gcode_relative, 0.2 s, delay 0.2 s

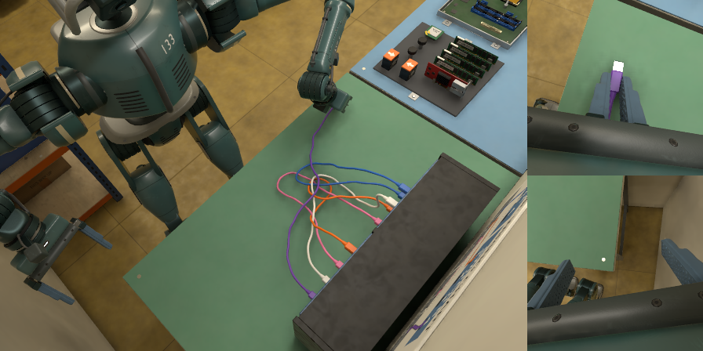R 373 -328 1032, 47 22 -85, 44 -90 0, 110. L 293 408 880, -14 55 -82, 97 26 0, 13. Base. Camera 812 -140 1807, -43 23 -87, 60 79 -9

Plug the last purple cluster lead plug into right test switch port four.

T2 G91 G1 X18.3 Y-30.2 Z27.8 A0.0 B0.0 C-6.1 S0.0
